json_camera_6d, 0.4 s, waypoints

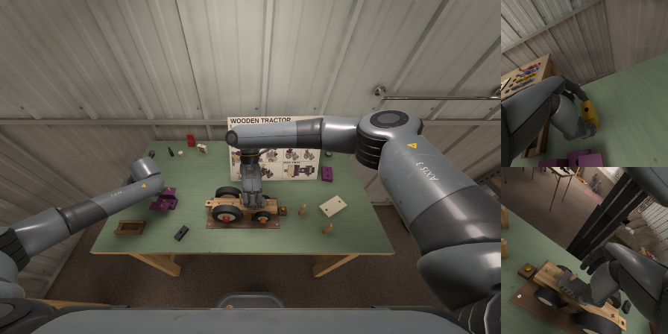R 19 104 647, 3 64 77, 1 77 -64, 44, tips 17 17 123, 26 77 125, 6 77 124, -15 77 121. L -468 94 769, -2 45 89, 99 -13 8, 28, tips 17 -16 123, 26 -76 125, 6 -44 75, -13 -40 67. Base. Head 0 50. Camera 1526, 0 -64 -77
{"right": {"position": [0.019, 0.104, 0.647], "rotation": [0.999, -0.030, -0.020, 0.010, 0.766, -0.643], "gripper": 0.044, "thumb": [0.017, 0.017, 0.123], "index": [0.026, 0.077, 0.125], "middle": [0.006, 0.077, 0.124], "ring": [-0.015, 0.077, 0.121]}, "left": {"position": [-0.468, 0.094, 0.769], "rotation": [-0.153, -0.885, 0.440, 0.988, -0.130, 0.082], "gripper": 0.028, "thumb": [0.017, -0.016, 0.123], "index": [0.026, -0.076, 0.125], "middle": [0.006, -0.044, 0.075], "ring": [-0.013, -0.040, 0.067]}, "base": [0.000, 0.000, 0.000], "head": [0.002, 0.873]}

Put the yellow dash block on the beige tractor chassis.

{"right": {"position": [0.019, 0.104, 0.647], "rotation": [0.999, -0.030, -0.020, 0.010, 0.765, -0.643], "gripper": 0.044, "thumb": [0.017, 0.017, 0.123], "index": [0.026, 0.077, 0.125], "middle": [0.006, 0.077, 0.124], "ring": [-0.015, 0.076, 0.121]}, "left": {"position": [-0.468, 0.094, 0.769], "rotation": [-0.153, -0.885, 0.440, 0.988, -0.130, 0.082], "gripper": 0.006, "thumb": [0.018, -0.036, 0.120], "index": [0.025, -0.057, 0.121], "middle": [0.006, -0.044, 0.072], "ring": [-0.013, -0.040, 0.064]}, "base": [0.000, 0.000, 0.000], "head": [0.002, 0.874]}
